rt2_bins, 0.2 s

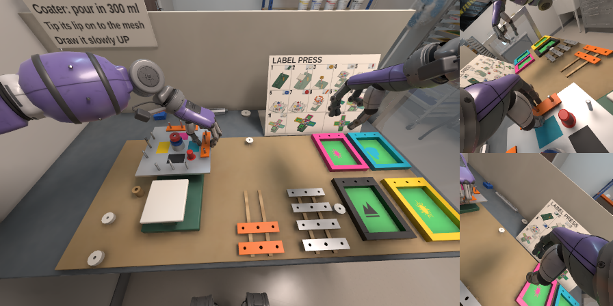R 480 -302 228, -1 0 -100, 97 25 -1, 39, tips 15 20 124, 24 74 125, 6 73 125, -10 40 66. L 517 58 117, 2 -4 -100, 2 100 -4, 25, tips 14 -27 124, 23 -66 125, 6 -66 126, -10 -43 55. Base. Head -3 50. Camera 177 -3 463, 65 -3 -76, -4 -100 0

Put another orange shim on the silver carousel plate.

0 128 128 128 128 128 128 151 128 128 128 128 128 128 128 128 128 128 128 128 128 128 128 128 128 128 175 128 131 128 128 126 128 128 127 128 128 128 128 128 128 128 128 128
